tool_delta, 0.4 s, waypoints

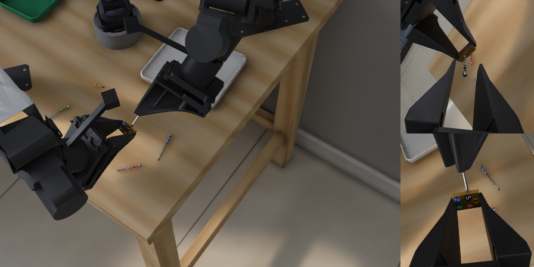R -156 792 500, 49 70 51, 67 7 -74, 30. L -124 762 529, -58 68 -46, 6 59 80, 28. Camera 1676, -3 85 53, 100 3 0

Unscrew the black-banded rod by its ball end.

R501500500500500500490 L502501501500500503504
